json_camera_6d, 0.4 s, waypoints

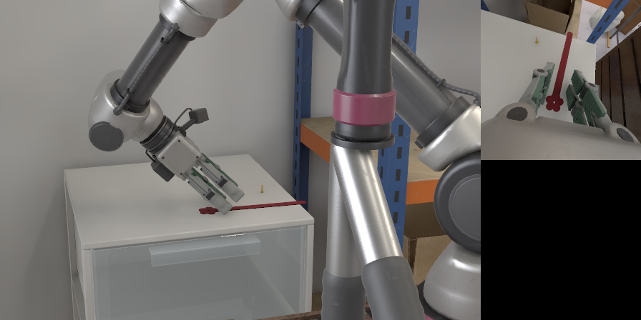R -28 58 1389, 68 63 38, 24 30 -92, 34. Camera 503, 0 -95 -30
{"arm": {"position": [-0.028, 0.058, 1.389], "rotation": [0.694, -0.718, -0.050, 0.242, 0.298, -0.923], "gripper": 0.034}}

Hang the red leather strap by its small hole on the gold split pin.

{"arm": {"position": [-0.028, 0.060, 1.390], "rotation": [0.699, -0.713, -0.052, 0.242, 0.304, -0.921], "gripper": 0.014}}
